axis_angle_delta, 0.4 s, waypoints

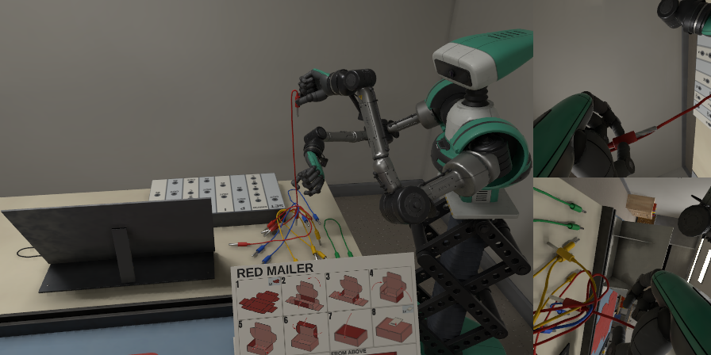R 547 120 173, 59 61 -53, -71 70 1, 14, tips 17 27 107, 17 67 108, 6 44 75, -10 40 66, -21 39 60. L 570 162 493, 90 0 -44, -1 100 -1, 2, tips 18 -34 106, 18 -56 108, 6 -45 62, -11 -43 56, -22 -42 51. Base. Camera 472 1403 924, 12 -87 -48, -99 -14 0

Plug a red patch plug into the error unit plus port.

right position: 1.8 1.9 -0.4; rotation: 0.45 -0.74 -0.50 0.2; gripper: 0.9; thumb: 0.1 0.2 0.0; index: 0.1 -0.4 0.0; middle: 0.1 0.0 0.0; ring: 0.0 0.0 0.0; little: 0.0 0.0 0.0
left position: -0.1 0.1 0.0; gripper: 0.0; thumb: 0.2 -1.8 -1.0; index: 0.3 1.6 -1.1; middle: 0.0 0.1 0.1; ring: 0.0 0.0 0.0; little: 0.1 0.0 0.0
base: 0.0 0.0 0.0
